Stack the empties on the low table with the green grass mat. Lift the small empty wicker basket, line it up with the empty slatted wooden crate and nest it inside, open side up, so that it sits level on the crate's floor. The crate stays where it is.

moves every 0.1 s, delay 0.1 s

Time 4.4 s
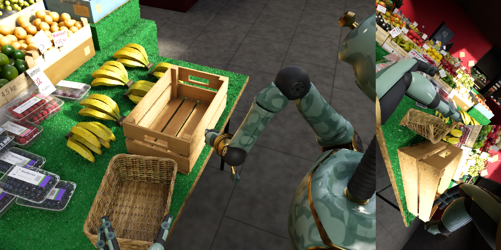C542 R525669416543553573411509545038t512514604i518564606m504565606e557598387 L481614313491498600600503509081t513510603i518411604m503411605e541649241

R466500468482487519500
R467503468480488519500
R468508468479489518500
R470515468478489517500e492508507
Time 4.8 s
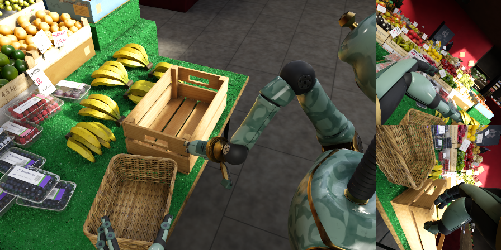C542 R508669401510579560404492527038t512514604i518564606m504565606e560596389 L481614313491498600600503509081t513510603i518411604m503411605e541649241

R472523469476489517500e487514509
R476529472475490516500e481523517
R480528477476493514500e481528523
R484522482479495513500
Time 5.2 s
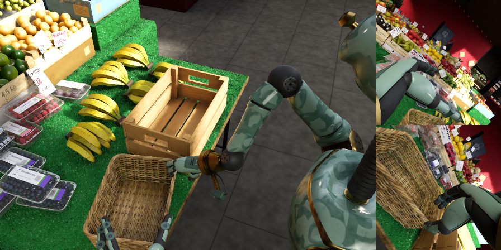C542 R495679386482594530405476518038t512514604i518564606m504565606e555602393 L481614313491498600600503509081t513510603i518411604m503411605e541649241

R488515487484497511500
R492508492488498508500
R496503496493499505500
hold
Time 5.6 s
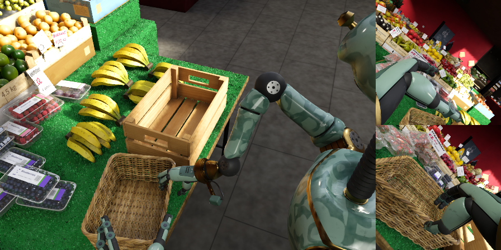C542 R489684380468594509408467520038t512514604i518564606m504565606e550611401 L481614313491498600600503509081t513510603i518411604m503411605e541649241

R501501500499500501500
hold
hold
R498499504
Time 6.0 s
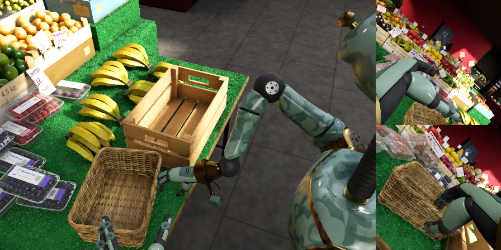C542 R489684379466594507408465520038t512514604i518564606m504565606e550612402 L481614313491498600600503509081t513510603i518411604m503411605e541649241

R492498507
R483497511
R476498515
R477501514
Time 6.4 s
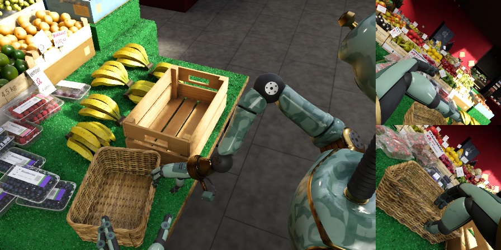C542 R483684383466594507408466520038t512514604i518564606m504565606e550613403 L481614313491498600600503509081t513510603i518411604m503411605e541649241

R484505510
R492506506
hold
hold
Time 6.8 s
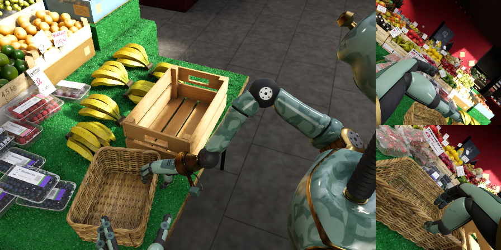C542 R476686387467594507408466520038t512514604i518564606m504565606e548616402 L481614313491498600600503509081t513510603i518411604m503411605e541649241

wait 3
R502500501
hold
R502499501
hold
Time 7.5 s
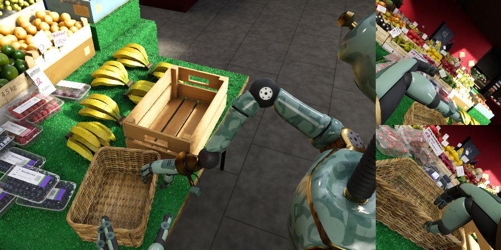C542 R476685387466594507408466520038t512514604i518564606m504565606e548616403 L481614313491498600600503509081t513510603i518411604m503411605e541649241

hold
R499507502
R496514503
R497521502
